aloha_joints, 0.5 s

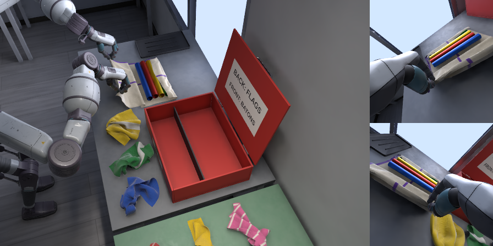R joints 92 41 -71 121 36 -89 71, 688 -64 108, 1 0 -100, 100 1 1, 0, tips 21 54 151, 30 69 154, 6 67 152. L joints 109 59 -91 123 44 -71 72, 689 203 106, 1 1 -100, -100 0 -1, 0, tips 21 -53 151, 28 -70 154, 6 -66 152. Torso joints 405. Base. Camera 635 -1239 1254, 20 59 -78, 95 -32 0
[1.906, 1.032, -1.588, 2.148, 0.771, -1.234, 1.257, 0.00, 0.021, -0.053, 0.151, 0.028, -0.070, 0.154, 0.006, -0.066, 0.152, 1.612, 0.715, -1.244, 2.113, 0.633, -1.549, 1.246, 0.00, 0.021, 0.054, 0.151, 0.030, 0.069, 0.154, 0.006, 0.067, 0.152, 0.405, 0.000, 0.000, 0.000]

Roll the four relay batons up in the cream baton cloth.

[1.838, 1.063, -1.612, 2.223, 0.672, -1.236, 1.326, 0.00, 0.025, -0.075, 0.141, 0.029, -0.052, 0.147, 0.007, -0.061, 0.150, 1.545, 0.741, -1.279, 2.189, 0.556, -1.556, 1.303, 0.00, 0.025, 0.075, 0.141, 0.029, 0.050, 0.146, 0.006, 0.064, 0.150, 0.404, 0.000, 0.000, 0.000]
